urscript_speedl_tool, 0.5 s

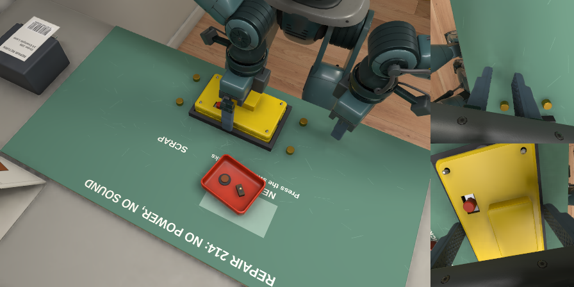R 53 576 409, 0 100 0, 47 0 88, 107. L 250 565 346, 0 100 0, -69 0 -73, 28. Base. Camera 617, 0 88 48, 100 0 0

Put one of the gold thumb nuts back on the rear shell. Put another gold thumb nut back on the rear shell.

speedl(in_tool([0.000, 0.000, -0.024, 0.00, 0.00, -0.01]), a=5) # right
rq_move(0) # right
speedl(in_tool([-0.022, 0.007, 0.000, 0.00, 0.00, 0.18]), a=5) # left
rq_move(190) # left
set_base([0.000, 0.000, 0.000])
